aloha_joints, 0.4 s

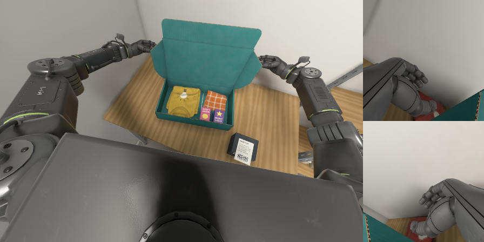R joints 50 41 -44 49 134 -46 4, 680 -273 1065, 13 97 -20, 97 -17 -16, 33, tips 13 17 104, 18 62 105, 3 63 105, -10 63 102, -23 65 92. L joints 71 44 -96 47 9 41 160, 684 260 1065, 11 -97 -20, -98 -15 15, 34, tips 13 -16 104, 18 -63 105, 3 -62 105, -10 -63 102, -23 -65 92. Torso joints 844. Base. Camera 113 11 1490, 40 7 -91, 18 -98 0
[1.231, 0.772, -1.677, 0.821, 0.150, 0.717, 2.796, 0.42, 0.013, -0.016, 0.104, 0.018, -0.063, 0.105, 0.003, -0.062, 0.105, -0.010, -0.063, 0.102, -0.023, -0.065, 0.092, 0.865, 0.708, -0.765, 0.847, 2.340, -0.802, 0.062, 0.41, 0.013, 0.017, 0.104, 0.018, 0.062, 0.105, 0.003, 0.063, 0.105, -0.010, 0.063, 0.102, -0.023, 0.065, 0.092, 0.844, 0.000, 0.000, 0.000]

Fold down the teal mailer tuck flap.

[1.231, 0.772, -1.677, 0.821, 0.150, 0.718, 2.796, 0.42, 0.012, -0.016, 0.104, 0.018, -0.062, 0.105, 0.003, -0.062, 0.105, -0.011, -0.063, 0.102, -0.023, -0.065, 0.092, 0.876, 0.736, -0.777, 0.897, 2.313, -0.793, 0.070, 0.41, 0.013, 0.016, 0.104, 0.018, 0.063, 0.105, 0.003, 0.063, 0.105, -0.010, 0.063, 0.102, -0.023, 0.066, 0.092, 0.844, 0.000, 0.000, 0.000]
